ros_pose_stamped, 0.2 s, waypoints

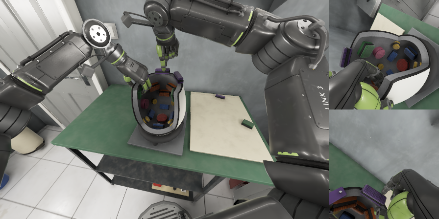R 566 -136 315, 5 -6 -100, 91 -40 7, 17, tips 15 24 124, 16 70 125, 7 43 71, -10 41 61, -22 40 56. L 525 -12 242, 42 -2 -91, 44 88 18, 26, tips 12 -21 124, 20 -63 124, 4 -63 124, -10 -43 56, -22 -42 51. Base. Camera 106 -19 499, 71 -18 -68, -24 -97 0
right_pose: {position: {x: 0.5664, y: -0.1365, z: 0.3155}, orientation: {x: 0.836, y: 0.547, z: 0.006, w: 0.039}}
right_gripper: {position: 0.0168}
right_thumb: {thumb_x: 0.0155, thumb_y: 0.0245, thumb_z: 0.1241}
right_index: {index_x: 0.0159, index_y: 0.0697, index_z: 0.1249}
right_middle: {middle_x: 0.0066, middle_y: 0.0429, middle_z: 0.0706}
right_ring: {ring_x: -0.0101, ring_y: 0.0410, ring_z: 0.0614}
right_little: {little_x: -0.0217, little_y: 0.0396, little_z: 0.0558}
left_pose: {position: {x: 0.5248, y: -0.0124, z: 0.2419}, orientation: {x: 0.241, y: 0.946, z: 0.044, w: 0.210}}
left_gripper: {position: 0.0263}
left_thumb: {thumb_x: 0.0125, thumb_y: -0.0214, thumb_z: 0.1241}
left_index: {index_x: 0.0198, index_y: -0.0627, index_z: 0.1239}
left_middle: {middle_x: 0.0040, middle_y: -0.0625, middle_z: 0.1241}
left_ring: {ring_x: -0.0099, ring_y: -0.0430, ring_z: 0.0559}
left_little: {little_x: -0.0218, little_y: -0.0417, little_z: 0.0506}
base: {forward: 0.0000, left: 0.0000, turn_left: 0.000}

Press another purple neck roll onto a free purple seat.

right_pose: {position: {x: 0.5386, y: -0.1510, z: 0.3216}, orientation: {x: 0.794, y: 0.607, z: -0.013, w: 0.034}}
right_gripper: {position: 0.0018}
right_thumb: {thumb_x: 0.0149, thumb_y: 0.0354, thumb_z: 0.1241}
right_index: {index_x: 0.0154, index_y: 0.0593, index_z: 0.1250}
right_middle: {middle_x: 0.0066, middle_y: 0.0434, middle_z: 0.0746}
right_ring: {ring_x: -0.0102, ring_y: 0.0406, ring_z: 0.0662}
right_little: {little_x: -0.0211, little_y: 0.0389, little_z: 0.0596}
left_pose: {position: {x: 0.5239, y: -0.0135, z: 0.2416}, orientation: {x: 0.244, y: 0.946, z: 0.044, w: 0.210}}
left_gripper: {position: 0.0116}
left_thumb: {thumb_x: 0.0192, thumb_y: -0.0753, thumb_z: 0.0960}
left_index: {index_x: 0.0194, index_y: -0.0389, index_z: 0.1133}
left_middle: {middle_x: 0.0047, middle_y: -0.0381, middle_z: 0.1100}
left_ring: {ring_x: -0.0101, ring_y: -0.0424, ring_z: 0.0557}
left_little: {little_x: -0.0211, little_y: -0.0409, little_z: 0.0513}
base: {forward: 0.0001, left: 0.0001, turn_left: 0.000}
